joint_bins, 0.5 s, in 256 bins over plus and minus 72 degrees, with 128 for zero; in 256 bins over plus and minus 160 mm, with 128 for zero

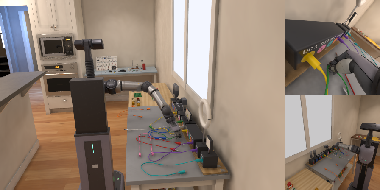R joints 126 89 -99 72 96 -26 7, -280 -638 824, 5 -29 -95, -99 -15 0, 0, tips 12 37 105, 17 43 106, 3 37 104, -11 38 102. Torso joints 749. Base. Camera -1713 -326 1582, 96 -4 -29, -5 -100 -4

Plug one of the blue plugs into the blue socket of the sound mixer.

128 127 133 124 80 133 191 1 128 128 128 128 128 128 128 128 128 128 128 128 128 128 128 128
